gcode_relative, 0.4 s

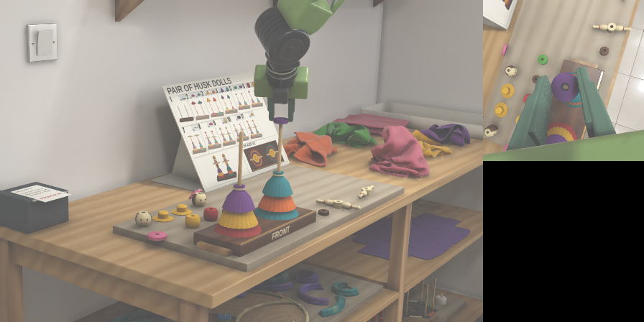R 1022 1 1059, 30 -52 -80, -87 -50 0, 30. Camera 95 1469 1389, 56 -80 -24, -81 -58 3

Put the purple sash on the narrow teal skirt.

G91 G1 X-0.3 Y-0.1 Z-28.9 A0.0 B0.0 C0.0 S24.3
